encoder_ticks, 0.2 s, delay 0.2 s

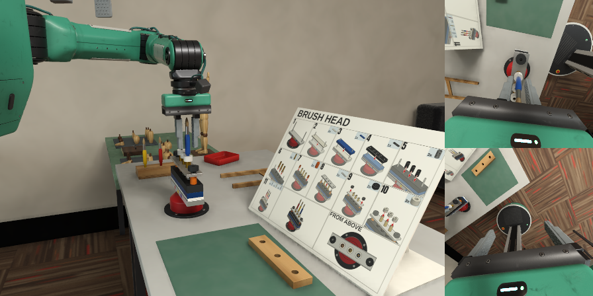R joints 98 38 -59 123 -63 115 -87, 396 -152 453, 0 0 -100, 0 -100 0, 110. L joints 88 59 -95 126 85 -85 0, 457 251 188, 0 -1 -100, -93 -38 0, 27. Torso joints 685. Base. Camera 574 -591 381, -4 97 -24, 100 4 -1
3163,2484,1372,3452,1328,3357,1056,110,3046,2723,966,3485,3010,1086,2043,27,685,0,0,2048

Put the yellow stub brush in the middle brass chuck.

3163,2484,1372,3452,1329,3357,1057,110,3099,2728,978,3493,3067,1056,2041,27,685,0,0,2048
